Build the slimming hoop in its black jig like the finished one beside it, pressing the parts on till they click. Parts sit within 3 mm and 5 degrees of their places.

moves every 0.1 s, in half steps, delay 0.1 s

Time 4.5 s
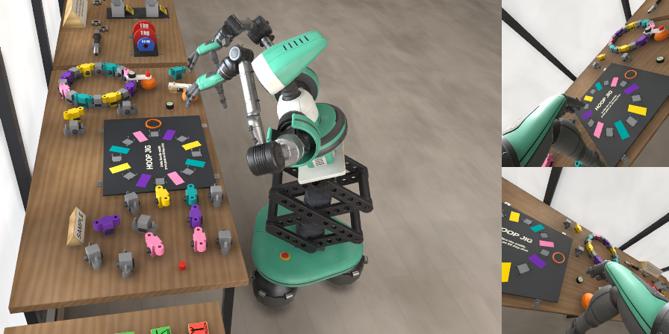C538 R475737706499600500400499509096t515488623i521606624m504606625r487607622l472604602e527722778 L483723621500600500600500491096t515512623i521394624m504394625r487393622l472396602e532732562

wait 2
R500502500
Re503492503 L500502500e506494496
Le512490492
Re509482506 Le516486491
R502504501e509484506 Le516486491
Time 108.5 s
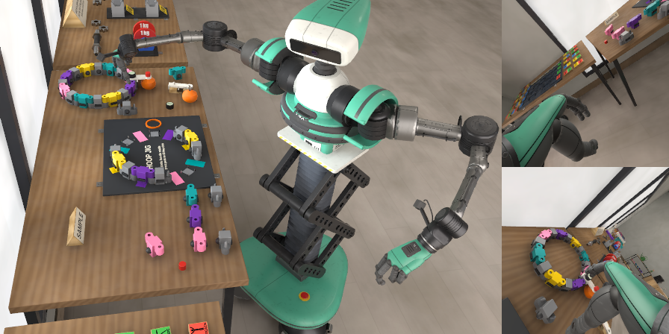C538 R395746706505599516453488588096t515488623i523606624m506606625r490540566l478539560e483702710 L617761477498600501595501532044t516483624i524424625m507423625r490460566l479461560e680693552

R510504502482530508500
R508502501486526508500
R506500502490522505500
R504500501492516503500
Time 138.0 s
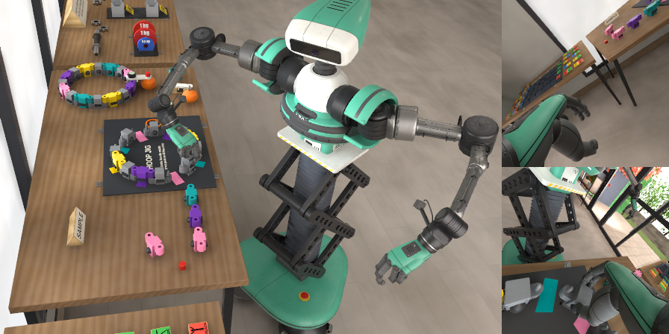C538 R467776613502600502583499445030t515523624i524568626m507569625r490542556l478542551e474704696 L617761477498600501595501532044t516483624i524424625m507423625r490460566l479461560e680693552

R500516500
R500516500
R500516500
R500514500
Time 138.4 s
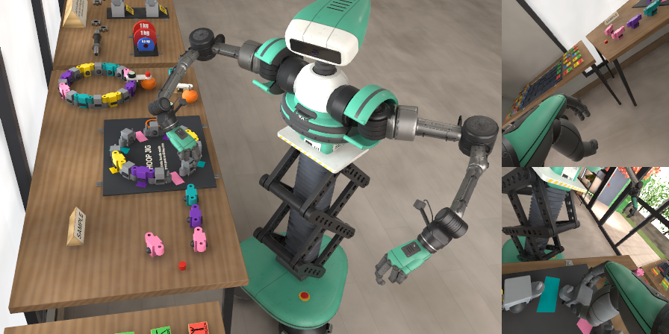C538 R467780614503600502583499445030t515523624i524568626m507569625r490542556l478542551e473705695 L617761477498600501595501532044t516483624i524424625m507423625r490460566l479461560e680693552

R500508500
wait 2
Rt501512497i499493498m500495498
Rt500501500i500500501m500499500
Rt500499500i500501500m500501500
Rt500499500i500501500m500502500
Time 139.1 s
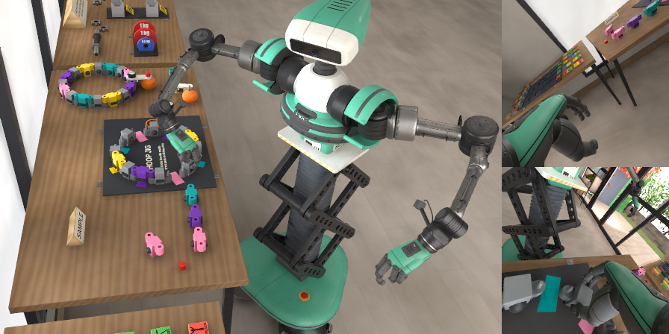C538 R467781613502600502583499445032t515522624i524569626m507569625r490542556l478542551e473705695 L617761477498600501595501532044t516483624i524424625m507423625r490460566l479461560e680693552

Rt500498500i500502499m500502500
Rt500498500i500503500m500503500
Rt500495500i499508499m500505500r500500503l500499501
Rt500497500i499506499r500499504l500498505
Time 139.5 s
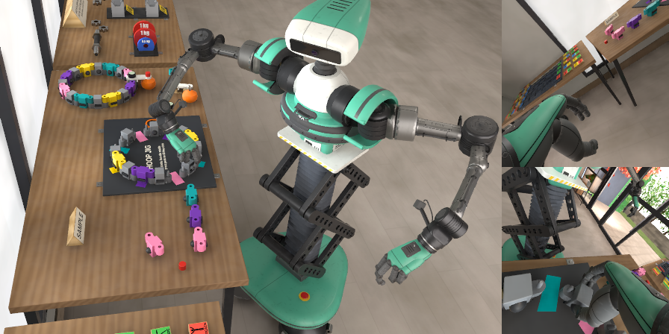C538 R467781614502600502583499445038t515520624i524573626m507573625r490542556l478542551e473705695 L617761477498600501595501532044t516483624i524424625m507423625r490460566l479461560e680693552

Ri500503499r500497504l500499504
Rr500499505l500499502
R499486497500502500500i500499500r500500504l501500502
R498462493500506500500r500501503
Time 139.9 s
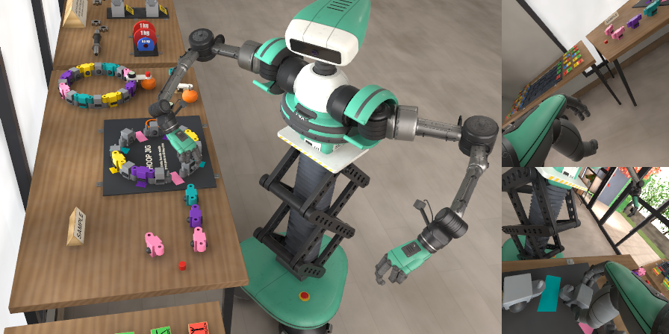C538 R467781613503600502583499445045t515517624i524577625m507576625r490540562l478540555e473705695 L617761477498600501595501532044t516483624i524424625m507423625r490460566l479461560e680693552

R495444470500518500500t500496500i500503500m500504500r500500502
R490442434500538500500r500500502l500500502
R482458403501554503500e482484465
R478480386501564503500r500500501e476484447
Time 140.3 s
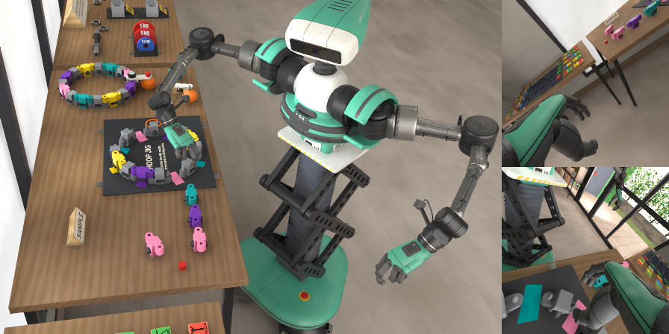C538 R465770604503600501571499429051t515514624i524579625m507580625r490541565l479540558e473704694 L617761477498600501595501532044t516483624i524424625m507423625r490460566l479461560e680693552

R477496379499568502500l500500501e475486439
R479502378499570502500
R479500378499570502500
R477500377499570504500l501499501
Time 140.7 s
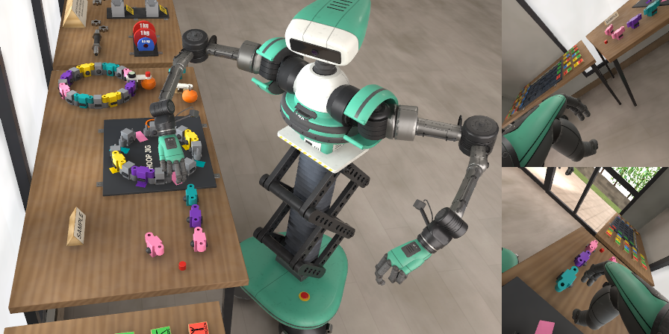C538 R460769579502600501529501404052t515513624i524580625m507580625r490541566l478540559e468701682 L617761477498600501595501532044t516483624i524424625m507423625r490460566l479461560e680693552

R477502377499570504500e486468398
R478500375499570504500e495464382
R475500376499570504500e505470371
R475500376500570504500
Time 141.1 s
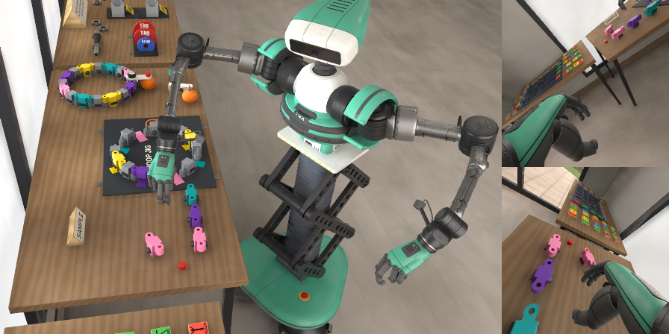C538 R456769553502600500479500402052t515513624i524580625m507580625r490540566l479539560e465695660 L617761477498600501595501532044t516483624i524424625m507423625r490460566l479461560e680694552

R477502379500570504500
R477502377500570504500
R481512396500560504500
R486524426500542504500
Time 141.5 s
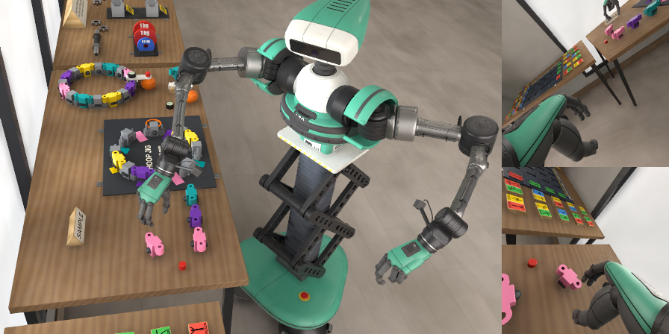C538 R451770525501600500432501427052t515513624i524580625m507580625r490540566l479539560e474696625 L617761476498600501595501532044t516483624i524424625m507423625r490460566l479461560e680694552

R492524460499524504500
hold
hold
R499500502
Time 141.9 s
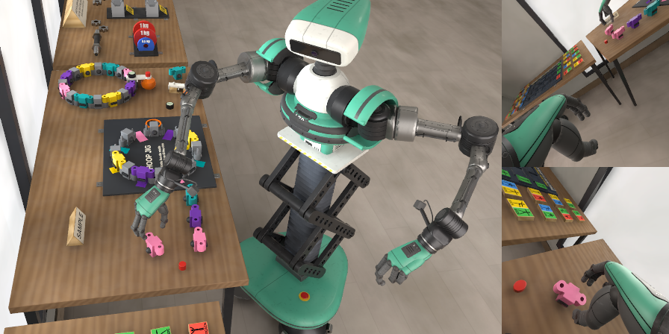C538 R450773520500600500425499434052t515513624i524580625m507580625r490540566l479539560e478700618 L617761476498600501595501532044t516483624i524424625m507423625r490460566l479461560e680694552

hold
hold
hold
R500500500
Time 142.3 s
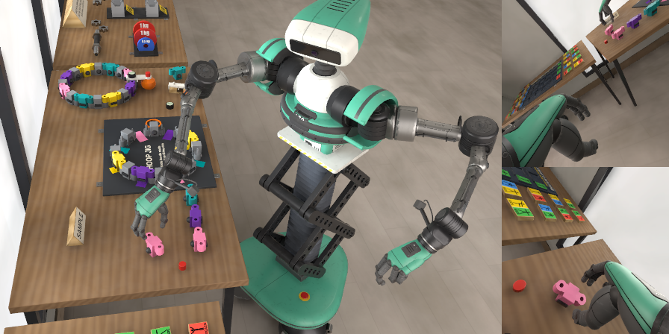C538 R450773520499600500425499434052t515513624i524580625m507580625r490540566l479539560e478700618 L617761477498600501595501532044t516483624i524424625m507423625r490460566l479461560e680694552

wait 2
R505518487e514508480
R510536474501502498500
R509544478
R504540489
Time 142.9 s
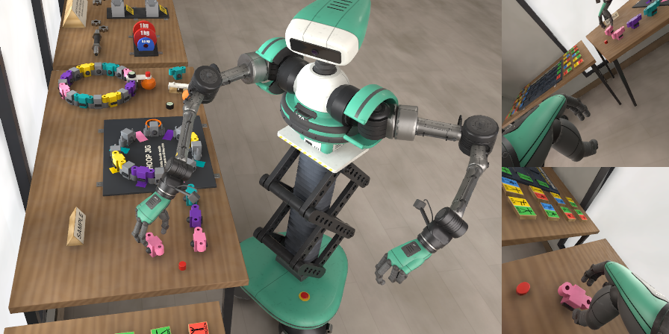C538 R451778516500600500424500435052t515513624i524580625m507580625r490540566l479539560e481702614 L617761477498600501595501532044t516483624i524424625m507423625r490460566l479461560e680693552

R499522497
hold
hold
R500500500t500503500i500497500m499497500
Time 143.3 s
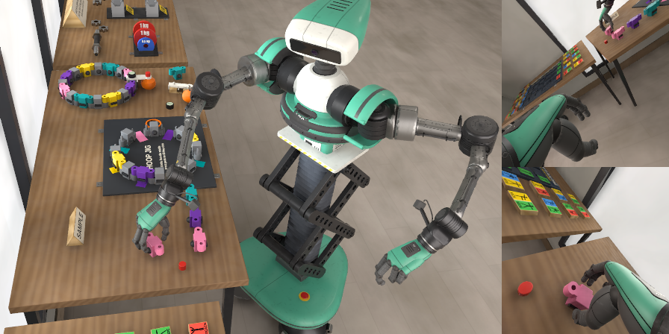C538 R451782516500600500424500435052t515513624i524580625m507580625r490540566l479539560e483706612 L617761477498600501595501532044t516483624i524424625m507423625r490460566l479461560e680693552

Rt500509500i500492500m499492500
Rt500512500i500488500m500488500
Rt500511500i500488500m500488500
Rt500510500i500489500m500488500
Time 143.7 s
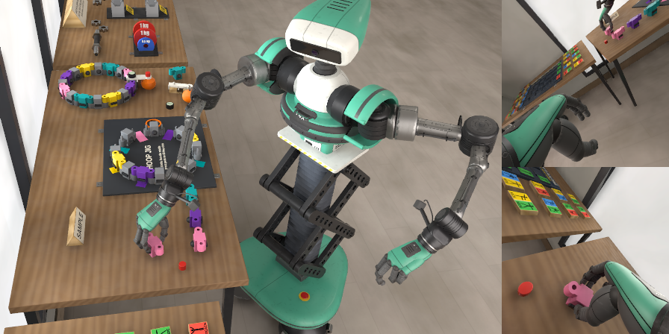C538 R451782516500600500424500435034t515522625i524570625m506571625r490540566l479539560e483706612 L617761476498600501595501532044t516483624i524424625m507423625r490460566l479461560e680693552

Rt501504499i499500500m500499499l500500499
Rt502514496i498497498m500497497r500500498l500500498
Rt503523493i498493497m500493496r500500497l500500497
Rt502522493i499490497m499490496r500500497l501500497
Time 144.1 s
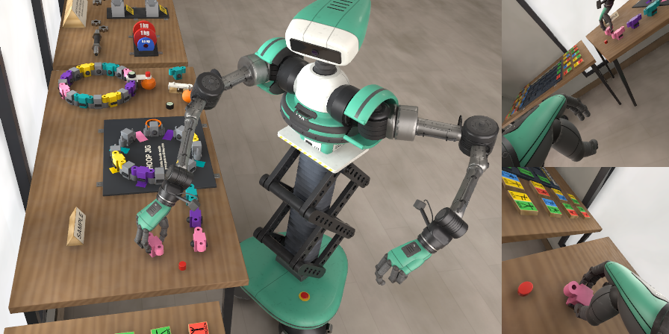C538 R451782516500600500424500435031t515524624i524570625m506570625r490540564l479539558e483706612 L617761477498600501595501532044t516483624i524424625m507423625r490460566l479461560e680693552

Rt502522494i499487497m499488496r500500497
Rr500500497l501501497
Rr500500497
Rr500500497l500500498
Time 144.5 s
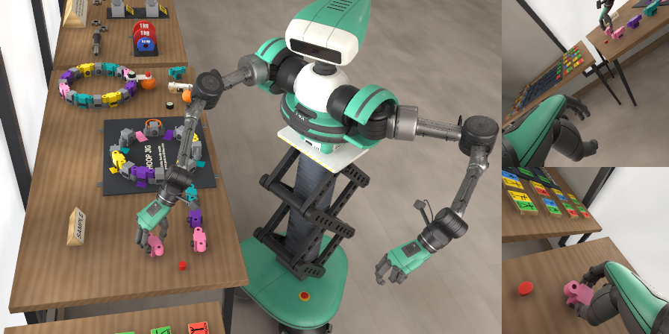C538 R451782516500600500424500435030t515524624i524569625m506569625r490540561l479539555e483706612 L617761477498600501595501532044t516483624i524424625m507423625r490460566l479461560e680693552

R500494500r500501497l500500498
R502474501
R500450504
R495424524500494500500t501522494r499501498l500501499
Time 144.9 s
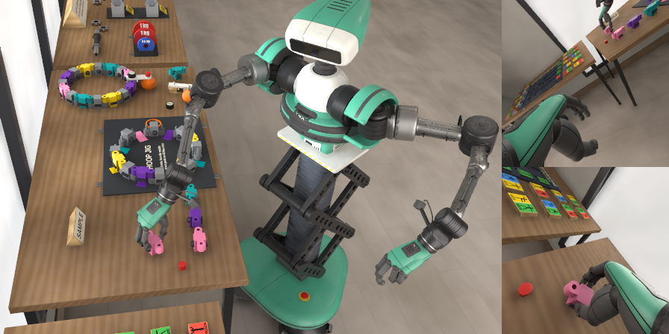C538 R451779516500600500424500435030t515524624i524569625m506569625r490541558l479540553e482705612 L617761476498600501595501532044t516483624i524424625m507423625r490460566l479461560e680693552

R489414549500486500500e455436566
R479434582500476500500e444442598
R472466609501468498500r500501499l500501499e443462624
R469488623501464498500e449484635
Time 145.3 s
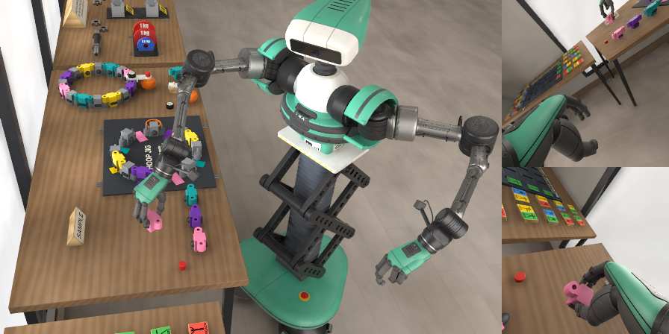C538 R448764528499600500433499426030t514524624i524569625m506569625r490542557l479541552e474694625 L617761476498600501595501532044t516483624i524424625m507423625r490460566l479461560e680693552

R469496623501464498500e464494636
R471500624501464498500e477502631
R471500622499464497500e488510629
R471502624499464497500e499520624
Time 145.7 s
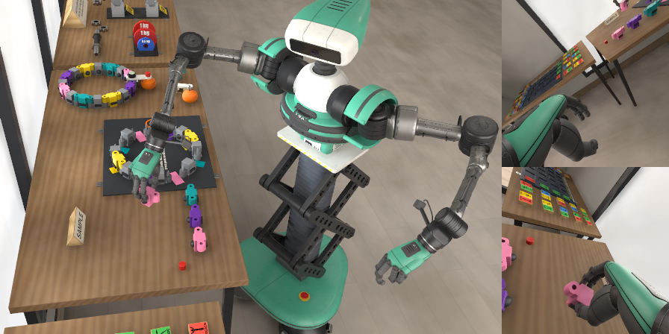C538 R442763554500600500454499411030t514524624i524569625m506569625r490542556l478541551e466691653 L617761477498600501595501532044t516483624i524424625m507423625r490460566l479461560e680693552

R469500623501464498500e509522615
R467498622500462500500e517524605
R467500622500462500500e523524595
R469500623501464498500
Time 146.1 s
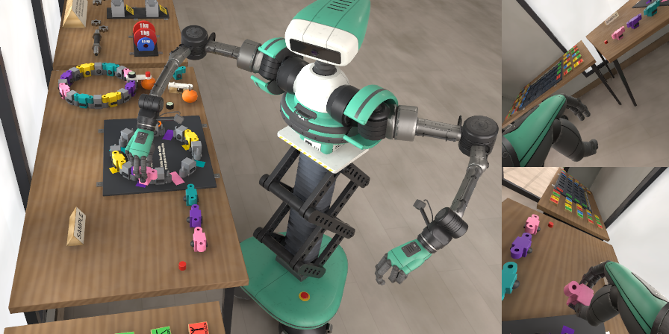C538 R435763579499600499478499402030t514524624i524569625m506569625r490542556l478541551e467696678 L617761477498600501595501532044t516483624i524424625m507423625r490460566l479461560e680693552

R469498623499464497500
R469502623499464497500
R467500622500464500500
R467500622500464500500
